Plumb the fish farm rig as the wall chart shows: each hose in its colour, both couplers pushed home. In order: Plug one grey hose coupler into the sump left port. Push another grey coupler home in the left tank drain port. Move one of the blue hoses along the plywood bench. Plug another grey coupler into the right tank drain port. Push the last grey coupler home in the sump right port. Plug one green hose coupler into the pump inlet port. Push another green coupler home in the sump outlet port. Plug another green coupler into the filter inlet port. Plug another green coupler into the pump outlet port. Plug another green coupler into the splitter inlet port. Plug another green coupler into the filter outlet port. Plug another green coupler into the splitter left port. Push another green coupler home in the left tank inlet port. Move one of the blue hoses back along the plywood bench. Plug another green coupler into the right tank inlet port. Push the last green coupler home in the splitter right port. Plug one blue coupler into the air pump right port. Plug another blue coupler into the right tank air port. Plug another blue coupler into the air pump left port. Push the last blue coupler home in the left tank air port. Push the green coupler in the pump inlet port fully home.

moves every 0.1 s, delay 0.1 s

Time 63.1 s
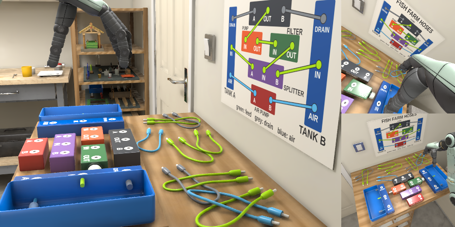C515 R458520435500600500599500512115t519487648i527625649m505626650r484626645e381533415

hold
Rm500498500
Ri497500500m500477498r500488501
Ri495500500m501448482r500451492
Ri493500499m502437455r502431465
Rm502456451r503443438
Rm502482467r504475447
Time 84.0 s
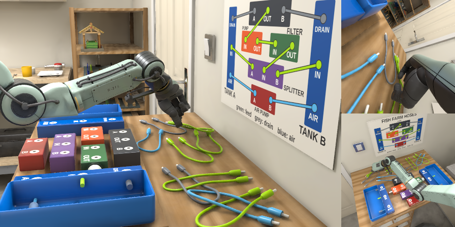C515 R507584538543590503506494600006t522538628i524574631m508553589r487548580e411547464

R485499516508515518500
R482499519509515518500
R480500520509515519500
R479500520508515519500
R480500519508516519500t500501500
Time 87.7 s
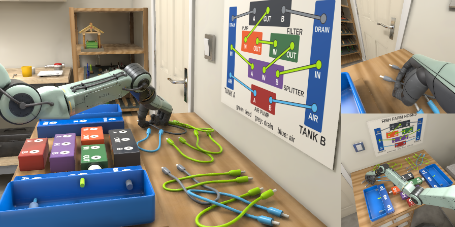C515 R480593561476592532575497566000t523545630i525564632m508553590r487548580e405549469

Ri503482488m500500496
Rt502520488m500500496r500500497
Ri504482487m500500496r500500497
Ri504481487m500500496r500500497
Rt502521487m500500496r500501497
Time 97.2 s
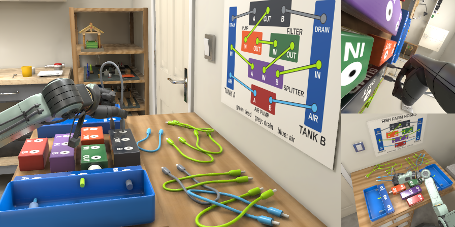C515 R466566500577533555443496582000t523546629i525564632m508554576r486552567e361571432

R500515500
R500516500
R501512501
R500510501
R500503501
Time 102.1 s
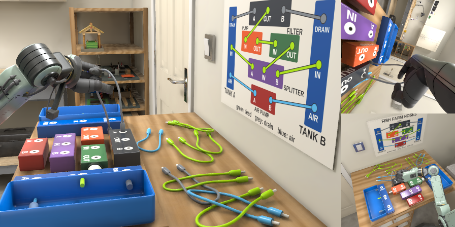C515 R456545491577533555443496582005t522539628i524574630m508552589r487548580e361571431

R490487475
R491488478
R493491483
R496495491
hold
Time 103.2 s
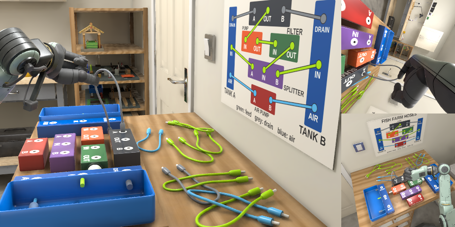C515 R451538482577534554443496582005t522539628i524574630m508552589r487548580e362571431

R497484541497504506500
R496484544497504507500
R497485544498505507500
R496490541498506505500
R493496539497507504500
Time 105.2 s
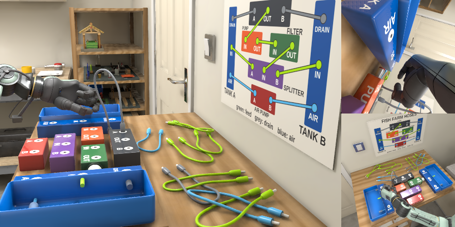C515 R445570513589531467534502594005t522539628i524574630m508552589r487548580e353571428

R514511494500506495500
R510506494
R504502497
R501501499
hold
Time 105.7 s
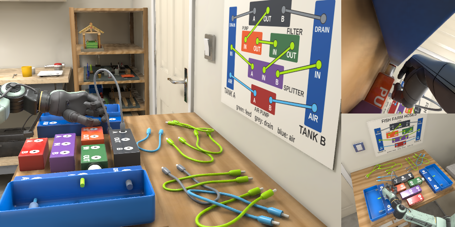C515 R450574511588525460541499591005t522539628i524574630m508552589r487548580e353571429

hold
R503502498502500499500
R506503497504500498500
R508503496504500499500
R509501495503500499500
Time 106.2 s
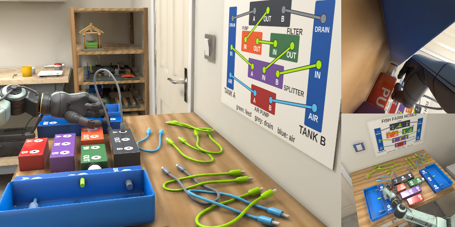C515 R452575510588525461541495591005t522539628i524574630m508552589r487548580e353571428

R510499495
R509499496
R505499498
hold
hold
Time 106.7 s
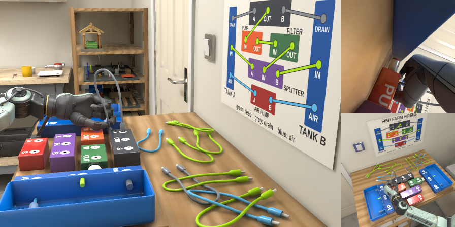C515 R456575508589526461541493591005t522539628i524574630m508552589r487548580e352571427

Ri500498500
Rt500504500i500495500
hold
Rt500504500i501495500
Rt500503500i501495500
Rt500503500i501495500
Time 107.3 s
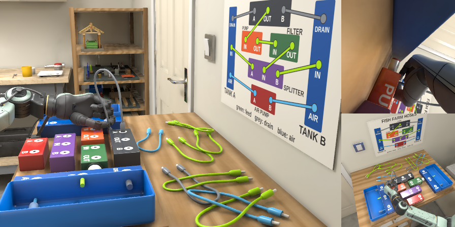C515 R456575508589525461541493591000t522543629i525567631m508552589r487548580e352571427

Rt500503500i500495500
Rt500504500i500495499
Rt500505500i501494499
Rt500501499i500498499
Rt501511493i502489493m500500498r500500498
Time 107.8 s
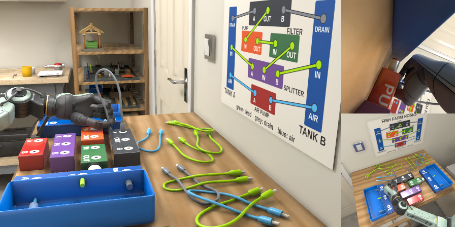C515 R456575508589525461541493591000t522545630i525564632m508552589r487548580e352571427

Rt503521487i504481486m500500496r500500496
Rt505527483i506476482
Rt504526483m500500496r500500496
Rm500500496r500500497
Rm500500496r500500497
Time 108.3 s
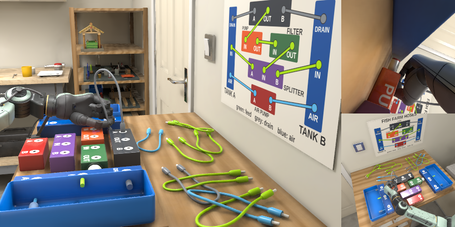C515 R456575508589525461541493591000t522546629i525563631m508553583r487548574e352571427

Rm500500496r500501497
R501498499m500500496r500501497
R500491500m500500496r500501497
R500482500r500501497
R500476500m500501498r500501498
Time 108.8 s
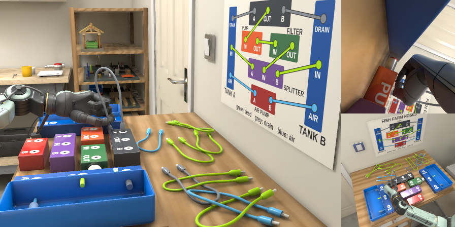C515 R456571508589525462541493591000t522546629i525563631m508553577r487550569e353571428

R500474502500499500500r500502499
R499479509499496502500m500501499r500502499
R499486519497493504500
R499491531496490505500
R498495539496488505500
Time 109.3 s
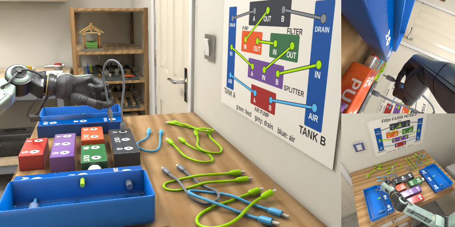C515 R455561517591529470532499595000t522546629i525563631m508554576r487552567e356571435

R498496539497488505500
R498496534497489505500
R499499523498492504500
R500503511499495503500
R500503503
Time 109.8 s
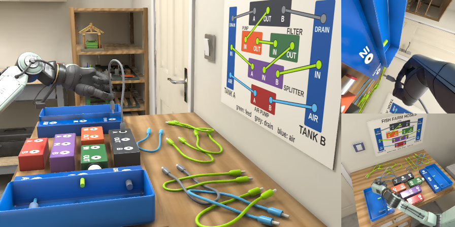C515 R455561533592535483516506599000t522546629i525563631m508554576r487552567e361570444

R500500500500498500500
R500500500
hold
R500501500500500501500
R500503500499500502500
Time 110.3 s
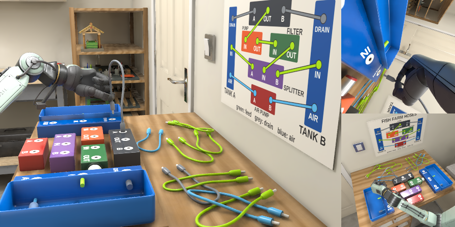C515 R455561533592535485514506599000t522546629i525563631m508554576r487552567e361570443

R500506500498500502500
R500508500498500503500
R499508499
R499507499499500501500
R500507500
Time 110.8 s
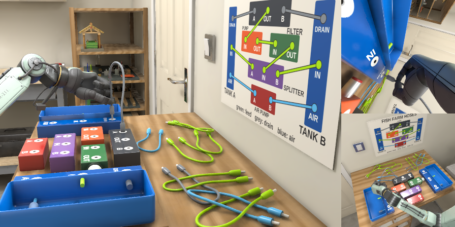C515 R454565533591538484513509599000t522546629i525563631m508554576r487552567e361570443

R500509500
R500510500
R500512500
R500513500
R500516499
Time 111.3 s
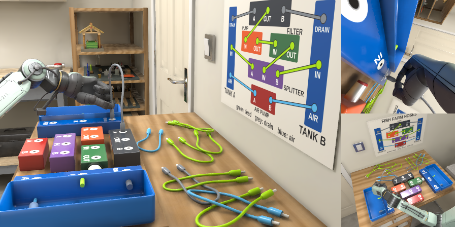C515 R454568533591538484513509599000t522546629i525563631m508554576r487552567e361570442

R500518499
R500515499
hold
R501508500
R500502500
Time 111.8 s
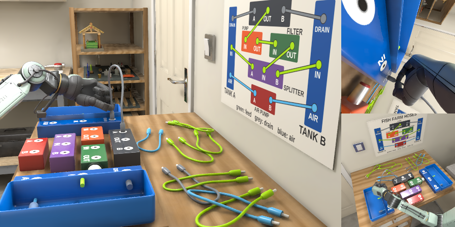C515 R454569533591538484513508599000t522546629i525563631m508554576r487552567e361570442

R500501500
hold
hold
R500502499
hold
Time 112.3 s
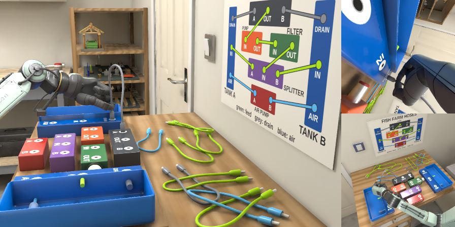C515 R454569533591538484513509599000t522546629i525563631m508554576r487552567e361571442

R500500501
hold
R500501500
hold
R500500500
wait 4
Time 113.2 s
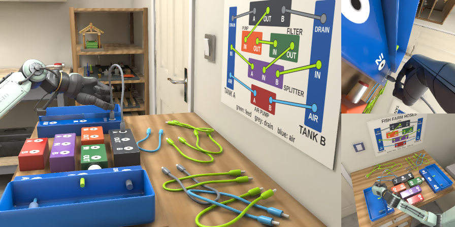C515 R454569533591538484513509599000t522546629i525563631m508554576r487552567e361570443

R500501500t503522486i504480485m500500501r500499501
R500502499t502510493i502493493m500499506r500498505
Rt500497498i499506498m500499510r500497508
Rt499493500i498510500m500501509r500499506
Rt499491501i498510501m500500504r500499507
Ri499506501m500500503r500499505
Rt501498500i500501500
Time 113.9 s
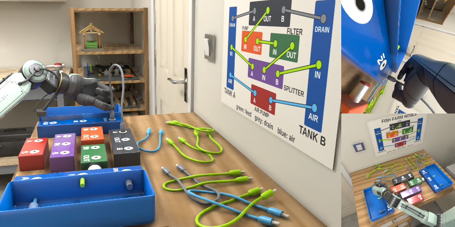C515 R454569533591538484513510599006t522539628i524574631m508553586r487549578e361571442

Rm500500502
R499500500t500501500m500500502
R498500500
R495499501
R490498502
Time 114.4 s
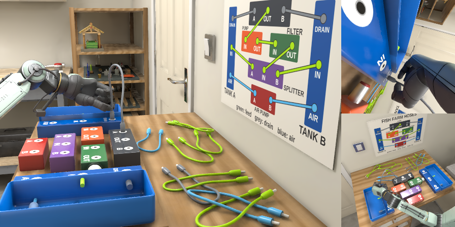C515 R454569533591538484513509599006t522538629i524574631m508553589r487548579e360571442

R485495501501500501500
R483491501502501502500
R487492488504504503500
R495496468507507506500
R502499453508509507500
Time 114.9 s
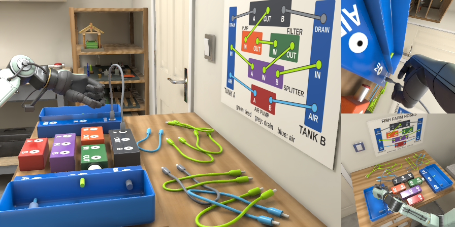C515 R446566527588545482518504598006t522538629i524574631m508553590r487548579e357571437

R506499448507510506500
R510499449506510506500
R514500450505510506500
R519500451505511505500
R522500452505512505500
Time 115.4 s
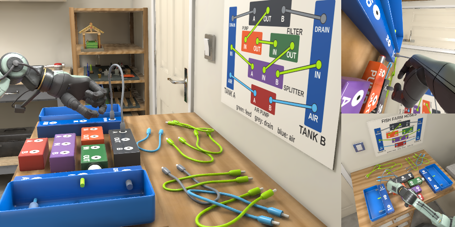C515 R452567498577557473536495593006t522538629i524574631m508553590r487548579e350571426

R525501453505513505500
R528502455505513505500
R531503458504513506500
R534504459504513506500
R536504460504513505500
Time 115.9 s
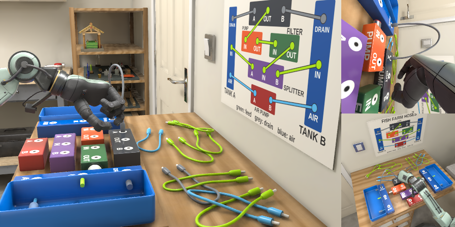C515 R468569473562569463558491581006t522538629i524574631m508553590r487548579e352571430

R537504461504513505500
R539504462505512505500
R540505462505512506500
R539506462504512506500
R539506462504512505500
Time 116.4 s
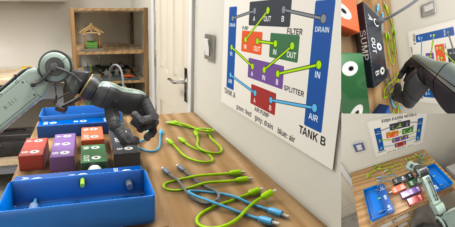C515 R488572451544579457576492564006t522538629i524574631m508553590r487548579e370570435

R538507462505512505500
R537509461504512505500
R534510462504511505500
R530511463504510505500
R523511468503509503500
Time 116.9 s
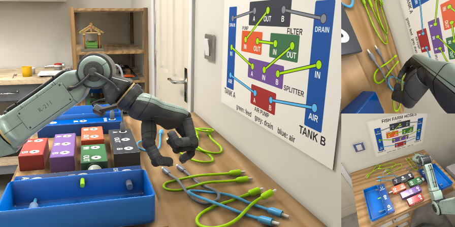C515 R506578429526587457589496546006t522538629i524574631m508553590r487548579e389565433

R516509476502506502500
R509505486501503501500
R503502495
hold
hold
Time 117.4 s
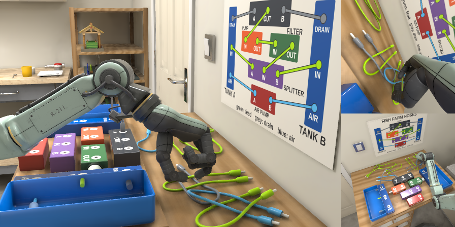C515 R510581422521588458592497540006t522538629i524574631m508553590r487548579e393564431

R500501501
R500507502499501500500
R500514502
R499516502
R499514502
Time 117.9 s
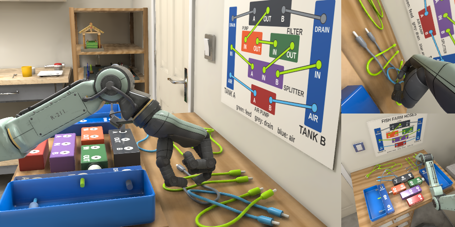C515 R510586423521588456592497539006t522538629i524574631m508553590r487548579e392564431

R500512501
R500509500
R500505500
hold
hold
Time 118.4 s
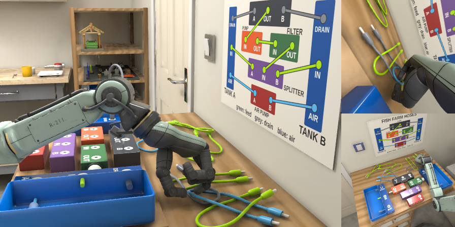C515 R510590423521588457592497539006t522538629i524574631m508553590r487548579e390565431

hold
Rt500502500i500497500
Rt500504500i500495500
hold
Rt500503500i500495500
Rt500503500i500495500
Rt500503500i500495500
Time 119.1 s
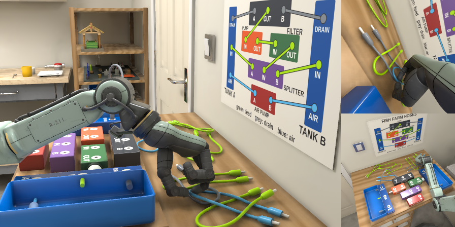C515 R510590423521588457592497539000t522543629i524567631m508553590r487548579e390565431

Rt500504500i501495500
Rt500504500i501495499
Rt500505499i501494498
Rt501505497i501495497
Rt502514492i503486491m500499497r500501497
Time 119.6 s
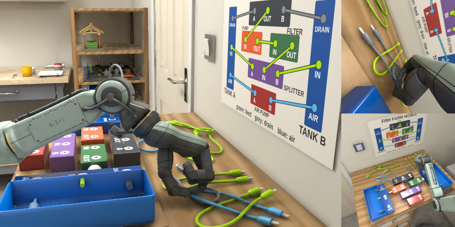C515 R510590423521588457592497539000t523545630i525564632m508553590r487548579e390565431

Rt503523485i505478484m500499496r500500496
Rt504525483i506476482
Rm500500496r500500497
Ri505477483m500500496r500500497
Rm500500496r500500497
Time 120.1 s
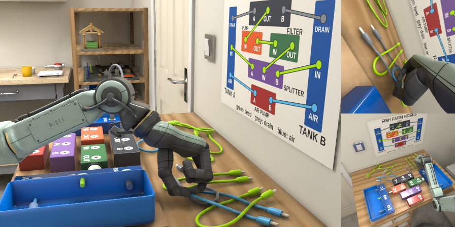C515 R510590423521588457592497539000t522546629i525563631m508552584r487549575e390565431

Rt504525483m500500496r500501497
Rm500500496r500501497
Rm500500496r500501497
R500495500m500501497r500501497
R500487500m500501498
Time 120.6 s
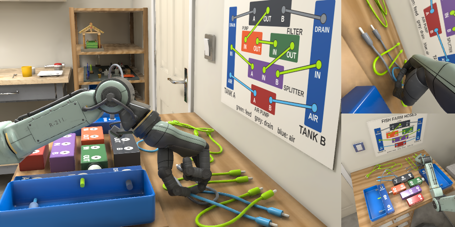C515 R510589423521588457592497539000t522546629i525563631m508553577r487550569e390565431

R500478500m500501499r500502498
R500472500m500501499
R502468503499501502500
R505463507498502504500
R507459512497502505500i505477482
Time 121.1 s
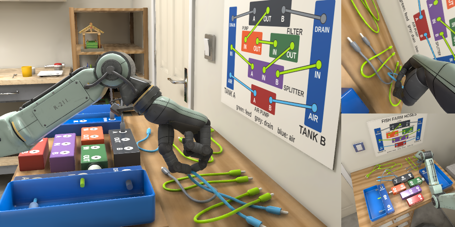C515 R511575424520587456592499539000t522546629i525563631m508554576r487552567e395563432

R509456515497502505500
R510454516497502504500
R509453514498501503500
R508452511
R508451508
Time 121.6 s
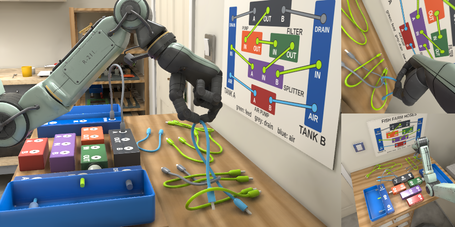C515 R516547432512586451593507536000t522546629i525563631m508554576r487552567e417549438

R508451506502499500500
R508452504502499499500
R509452503502499497500
R509453504502499497500
R508456504502499497500
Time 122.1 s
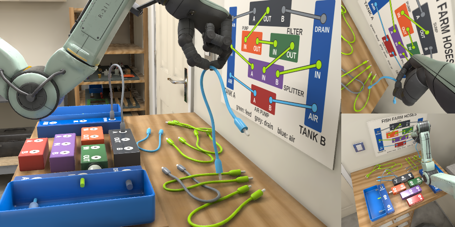C515 R521520434516587454592503538000t522546629i525563631m508554576r487552567e432534440

R507463504502499497500
R505471503501499497500
R504478502
R502486502500500499500
hold
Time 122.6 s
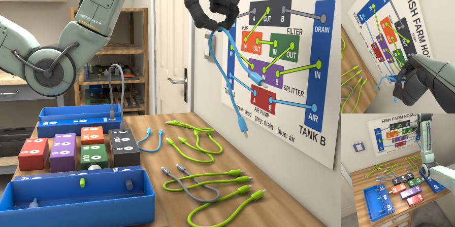C515 R523506436520588456592498539000t522546629i525563631m508554576r487552567e439526440

R500499500
hold
hold
hold
hold
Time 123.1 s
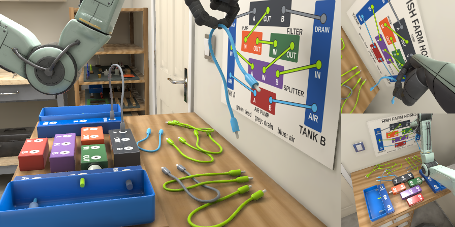C515 R523505436521588456592498539000t522546629i525563631m508554576r487552567e439525440

hold
hold
hold
hold
hold
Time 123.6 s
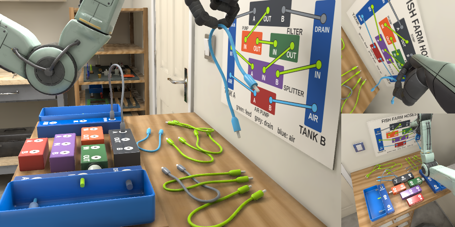C515 R523505436521588456592498539000t522546629i525563631m508554576r487552567e439525440

hold
hold
R499502509500498500500
R497505519500495500500
R495509529500493500500
R494511538500492500500
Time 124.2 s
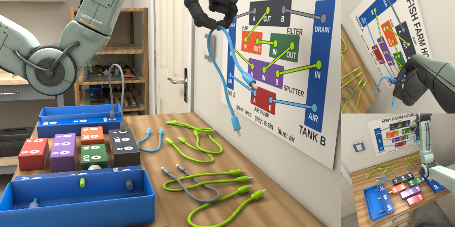C515 R523506440522588457591498542000t522546629i525563631m508554576r487552567e438526442

R493513544500490500500
R492514547501489500500
R492515548501489500500
R492514549500488499500
R491515549500488500500
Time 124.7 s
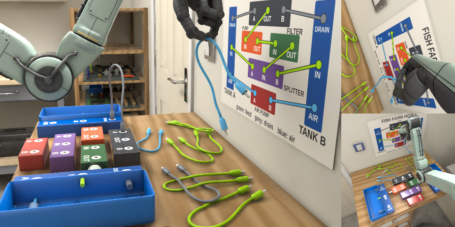C515 R519514468531588463580498561000t522546629i525563631m508554576r487552567e431533454

R491515548501489500500
R491514548501489500500
R491514548500489500500
R491514548500488500500
R490515548501488500500
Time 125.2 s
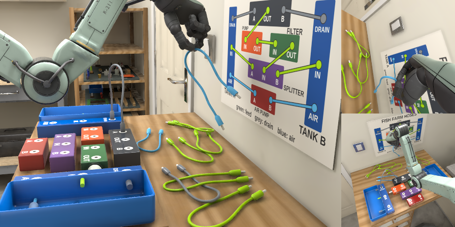C515 R514522495538587470564498576000t522546629i525563631m508554576r487552567e425536464

R490515548501489500500
R490514548501489499500
R489515547501488499500
R487516546501488500500
R487515541501490500500
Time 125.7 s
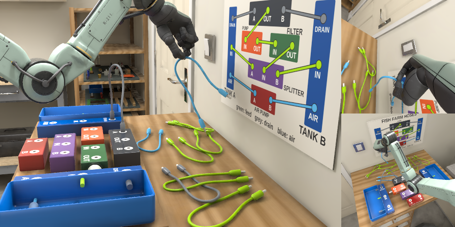C515 R510530520544587479548497588000t522546629i525563631m508554576r487552567e420537471

R487514535501492500500
R486513530501495500500
R487513527
R487512526
R487512527
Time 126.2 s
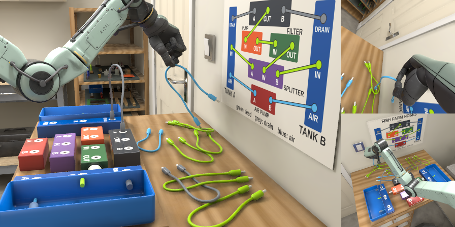C515 R501539541545588485537497593000t522546629i525563631m508554576r487552567e413538478

R486513528
R485514530
R484516534
R482519537
R482524537
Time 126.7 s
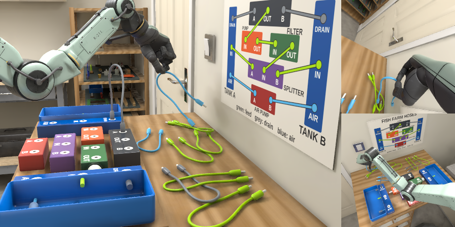C515 R493547559545588485537497593000t522546629i525563631m508554576r487552567e407538486

R483528535
R485533531
R487537528
R489540523
R490542519
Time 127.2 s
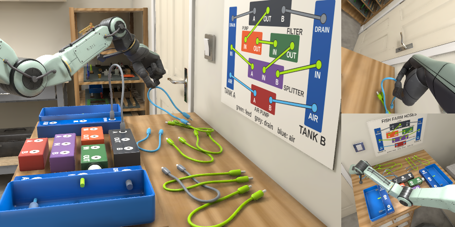C515 R485565577545588484537497593000t522546629i525563631m508554576r487552567e400538491

R492542515
R495539511
R497533507
R498526504
R499520501
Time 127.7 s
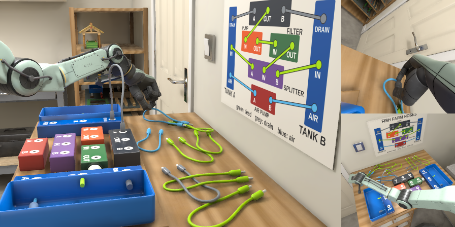C515 R481586584546588484537497593000t522546629i525563631m508554576r487552567e398538493

R500515500
R500508500
hold
hold
R500500499
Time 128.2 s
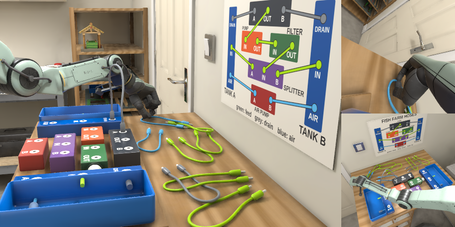C515 R481592584546588485537497593000t522546629i525563631m508554576r487552567e398538493

hold
Rt503518489i504484488m500499503r500499503
R500499500t501504496i501499496m500498509r500497507
Rt500494499i499510499r500498507
Rt500492500i499510499r500498508
